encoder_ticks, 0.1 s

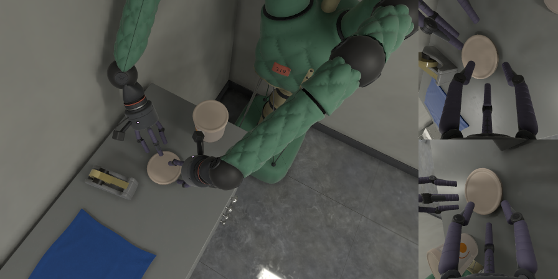R joints 21 39 27 65 27 39 107, 664 -256 44, 31 49 -81, 55 -79 -27, 57. L joints -13 76 3 49 20 50 64, 688 -155 43, 0 -58 -82, -89 37 -27, 57. Torso joints 363. Camera 862 38 824, -35 -20 -91, -50 86 1
2282,2487,2351,2790,2351,2492,3260,57,1895,2910,2086,2604,2270,2613,2772,57,363

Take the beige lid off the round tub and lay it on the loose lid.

2269,2353,2395,2901,2387,2446,3210,60,1888,2811,2105,2692,2282,2639,2773,60,363
